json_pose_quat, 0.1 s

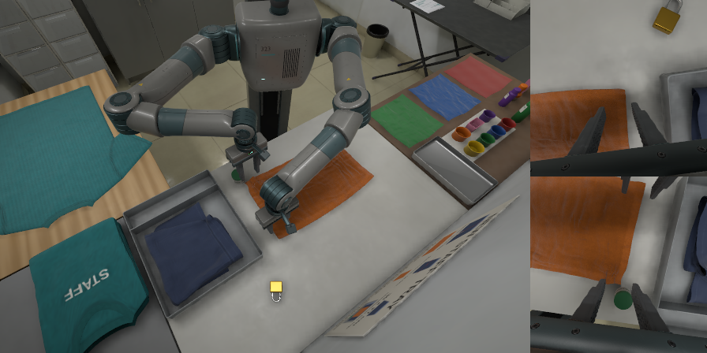R 508 -171 911, -1 2 -100, 43 -90 -2, 52. L 698 -97 856, -4 7 -100, 43 -90 -8, 52. Base. Camera 1015 -195 1715, -51 8 -85, 14 99 1
{"right": {"position": [0.508, -0.171, 0.911], "rotation": [0.008, -0.975, -0.221, 0.001], "gripper": 0.052}, "left": {"position": [0.698, -0.097, 0.856], "rotation": [0.036, -0.975, -0.219, 0.011], "gripper": 0.052}, "base": [0.000, 0.000, 0.000]}

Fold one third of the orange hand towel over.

{"right": {"position": [0.519, -0.177, 0.878], "rotation": [0.021, -0.975, -0.220, 0.003]}, "left": {"position": [0.701, -0.104, 0.849], "rotation": [0.035, -0.975, -0.219, 0.008]}}
